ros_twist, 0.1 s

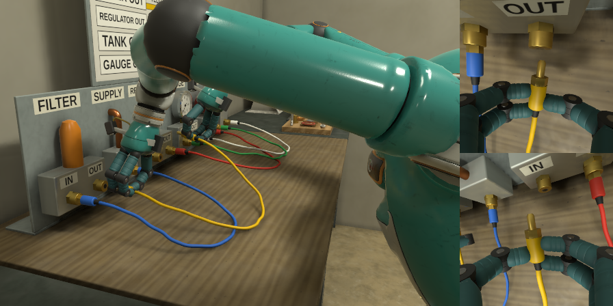R 582 -100 117, 41 26 -88, -10 -94 -32, 8, tips 0 -14 129, 12 12 131, -12 11 130. L 619 119 50, 22 23 -95, 2 -97 -23, 8, tips 0 14 128, 12 -12 130, -12 -10 129. Base. Camera 203 708 325, 31 -91 -26, -94 -33 1

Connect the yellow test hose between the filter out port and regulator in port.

right_twist: {linear: {x: 0.000, y: 0.000, z: 0.000}, angular: {x: 0.00, y: 0.00, z: 0.00}}
right_gripper: {position: 0.000}
right_thumb: {thumb_x: 0.000, thumb_y: 0.000, thumb_z: 0.000}
right_index: {index_x: 0.000, index_y: 0.000, index_z: 0.000}
right_middle: {middle_x: 0.000, middle_y: 0.000, middle_z: 0.000}
left_twist: {linear: {x: 0.019, y: 0.002, z: -0.007}, angular: {x: 0.01, y: 0.24, z: 0.35}}
left_gripper: {position: 0.000}
left_thumb: {thumb_x: 0.000, thumb_y: 0.000, thumb_z: 0.000}
left_index: {index_x: 0.000, index_y: 0.000, index_z: 0.000}
left_middle: {middle_x: 0.000, middle_y: 0.000, middle_z: 0.000}
cmd_vel: {linear: {x: 0.000, y: 0.000}, angular: {z: 0.00}}
